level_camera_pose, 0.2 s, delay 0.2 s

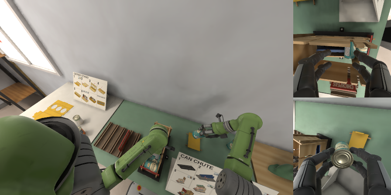R 374 665 309, -42 89 19, 90 43 -3, 36, tips 19 -25 146, 18 27 146, -18 26 146, -18 -25 146. L 61 689 220, 5 99 12, -37 13 -92, 56, tips 19 36 146, 18 -36 146, -18 -36 146, -18 36 146. Base. Camera 867, 0 73 69, 100 0 0
R594666327458589519590543497036t500500500i500500500m500500500r500500500 L515672305505599512463513408056t500500500i500500500m500500500r500500500 B500500500

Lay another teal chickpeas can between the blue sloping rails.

R574653325436572526575566506021t500518494i500475491m500474491r500524491 L519656307515597517465522409068t500505500i500494500m500494500r500506500
